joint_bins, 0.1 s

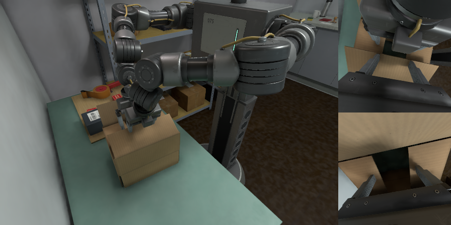R joints 97 4 -107 77 -67 11 84, 570 -14 204, 3 14 -99, -99 14 0, 110. L joints 96 17 -103 81 -57 22 61, 578 42 240, -7 -43 -90, -99 16 0, 80. Torso joints 835. Base. Camera 797 508 695, -47 -63 -62, -79 61 -2

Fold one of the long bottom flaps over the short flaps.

128 128 128 128 128 128 128 255 126 129 127 127 129 128 126 184 128 128 128 128
